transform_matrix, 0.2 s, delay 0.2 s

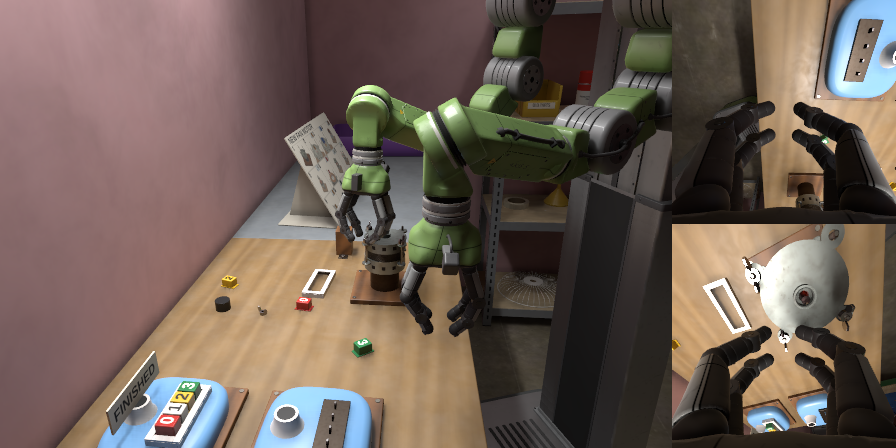R 501 -23 150, 7 7 -99, -73 69 -1, 26, tips 18 -21 146, 18 21 147, -18 21 146, -18 -21 146. L 501 349 176, 0 0 -100, 93 -36 0, 20, tips 18 18 147, 18 -18 147, -18 -18 147, -18 18 147. Base. Camera 768 906 563, -20 -91 -37, -97 23 -4
right matrix: -0.681 -0.728 0.073 0.501 -0.725 0.685 0.070 -0.023 -0.101 -0.005 -0.995 0.150; gripper: 0.026; thumb: 0.018 -0.021 0.146; index: 0.018 0.021 0.147; middle: -0.018 0.021 0.146; ring: -0.018 -0.021 0.146
left matrix: 0.360 0.933 0.003 0.501 0.933 -0.360 -0.001 0.349 0.000 0.003 -1.000 0.176; gripper: 0.020; thumb: 0.018 0.018 0.147; index: 0.018 -0.018 0.147; middle: -0.018 -0.018 0.147; ring: -0.018 0.018 0.147
base: 0.000 0.000 0.000

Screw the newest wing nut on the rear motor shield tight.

right matrix: 0.221 -0.975 -0.020 0.496 -0.970 -0.222 0.098 -0.021 -0.100 -0.002 -0.995 0.150; index: 0.018 0.021 0.146
left matrix: 0.362 0.932 0.004 0.501 0.932 -0.362 -0.001 0.349 0.001 0.004 -1.000 0.176
